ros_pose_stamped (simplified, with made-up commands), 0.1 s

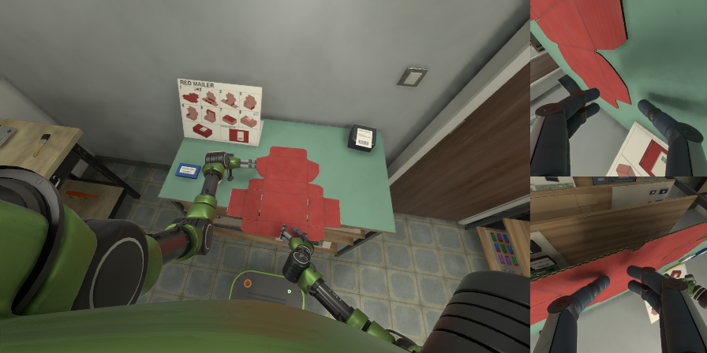R 362 -52 27, 67 38 -63, -19 92 35, 23, tips 0 -21 146, 12 20 147, -12 20 147. L 649 183 44, 43 -67 -60, 28 73 -62, 53, tips 0 36 145, 12 -34 147, -12 -34 147. Base. Camera 98 11 935, 48 8 -87, 17 -99 0
right_pose: {position: {x: 0.3620, y: -0.0515, z: 0.0267}, orientation: {x: -0.020, y: 0.903, z: 0.204, w: 0.377}}
right_gripper: {position: 0.0234}
right_thumb: {thumb_x: 0.0000, thumb_y: -0.0207, thumb_z: 0.1455}
right_index: {index_x: 0.0115, index_y: 0.0198, index_z: 0.1467}
right_middle: {middle_x: -0.0115, middle_y: 0.0198, middle_z: 0.1467}
left_pose: {position: {x: 0.6485, y: 0.1832, z: 0.0443}, orientation: {x: 0.053, y: 0.893, z: -0.360, w: 0.263}}
left_gripper: {position: 0.0527}
left_thumb: {thumb_x: 0.0000, thumb_y: 0.0358, thumb_z: 0.1455}
left_index: {index_x: 0.0115, index_y: -0.0340, index_z: 0.1469}
left_middle: {middle_x: -0.0115, middle_y: -0.0340, middle_z: 0.1469}
base: {forward: 0.0000, left: 0.0000, turn_left: 0.000}

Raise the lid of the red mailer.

right_pose: {position: {x: 0.3606, y: -0.0519, z: 0.0158}, orientation: {x: -0.021, y: 0.904, z: 0.206, w: 0.375}}
right_gripper: {position: 0.0236}
right_thumb: {thumb_x: 0.0000, thumb_y: -0.0208, thumb_z: 0.1459}
right_index: {index_x: 0.0115, index_y: 0.0202, index_z: 0.1469}
right_middle: {middle_x: -0.0115, middle_y: 0.0202, middle_z: 0.1469}
left_pose: {position: {x: 0.6588, y: 0.1784, z: 0.0437}, orientation: {x: 0.055, y: 0.894, z: -0.360, w: 0.262}}
left_thumb: {thumb_x: 0.0000, thumb_y: 0.0361, thumb_z: 0.1454}
left_index: {index_x: 0.0115, index_y: -0.0342, index_z: 0.1468}
left_middle: {middle_x: -0.0115, middle_y: -0.0342, middle_z: 0.1468}
